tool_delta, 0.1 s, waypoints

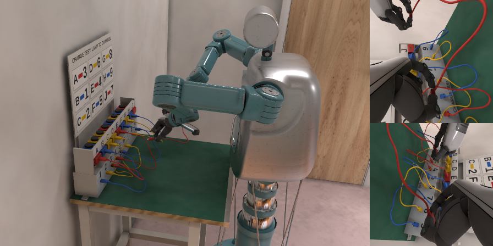R -52 685 1524, -47 82 32, -58 -1 -81, 4, tips 17 34 106, 18 59 108, 6 46 62. L -96 712 1309, -59 78 -19, 33 2 -94, 3, tips 14 -33 107, 24 -57 107, 6 -45 62. Base. Camera 847, 2 43 90, 100 -5 0

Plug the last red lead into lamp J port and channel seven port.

R464504512490500485496t502516490i503484491m500500499 L495435496514501516497t503483491i497514492m500500500
